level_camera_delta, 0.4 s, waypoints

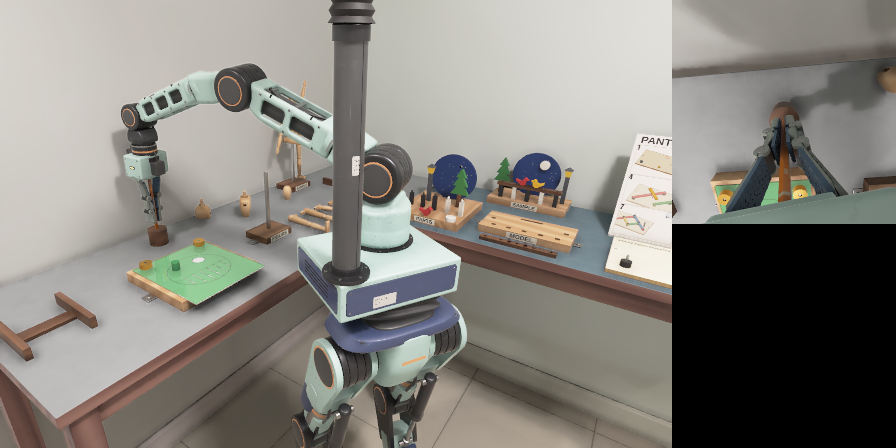R -515 470 1138, -3 100 1, 43 0 90, 7. Base. Camera 1438, 0 40 92, 100 -1 0

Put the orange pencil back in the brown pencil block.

R500508500500500500533
